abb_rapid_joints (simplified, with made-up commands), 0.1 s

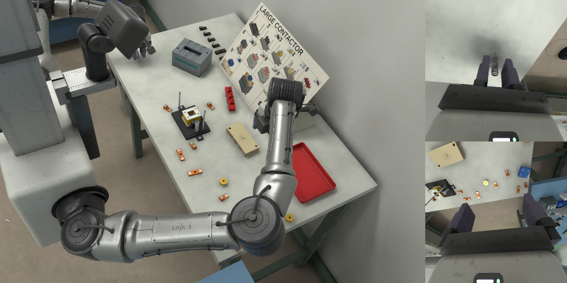R joints 114 34 -96 89 110 -98 56, 547 -168 303, 0 0 -100, 0 -100 0, 94. L joints 109 83 -123 102 89 -76 -71, 424 531 47, 0 0 -100, -100 0 0, 26. Torso joints 231. Base. Camera 40 -660 1188, 33 49 -81, 89 -45 9
T_ROB_R: MoveAbsJ [114.4,33.6,-96.3,88.9,110.2,-97.7,55.5], v10, fine, tool0;
T_ROB_R: g_MoveTo 94.0;
T_ROB_L: MoveAbsJ [109.3,82.9,-122.6,102.3,89.2,-76.4,-71.2], v10, fine, tool0;
T_ROB_L: g_MoveTo 25.8;
Set_torso [230.7];
Set_base [0.0,0.0,0.0];

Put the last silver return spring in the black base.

T_ROB_L: g_MoveTo 6.8;
